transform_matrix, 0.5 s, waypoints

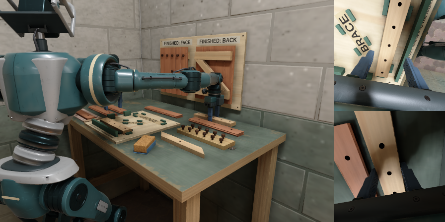R 483 -600 21, -1 0 -100, 80 -60 0, 45. L 276 -134 115, 1 1 -100, -80 61 0, 61. Base. Camera -670 -587 361, 95 20 -26, 20 -98 -1
right matrix: 0.601 0.799 -0.006 0.483 0.799 -0.601 -0.004 -0.600 -0.006 -0.003 -1.000 0.021; gripper: 0.045
left matrix: -0.606 -0.795 0.006 0.276 -0.795 0.606 0.012 -0.134 -0.013 0.003 -1.000 0.115; gripper: 0.061
base: 0.000 0.000 0.000

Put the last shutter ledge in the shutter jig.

right matrix: 0.602 0.799 -0.005 0.478 0.799 -0.602 -0.004 -0.550 -0.006 -0.001 -1.000 0.086; gripper: 0.035
left matrix: -0.606 -0.795 0.006 0.276 -0.795 0.606 0.012 -0.134 -0.013 0.002 -1.000 0.115
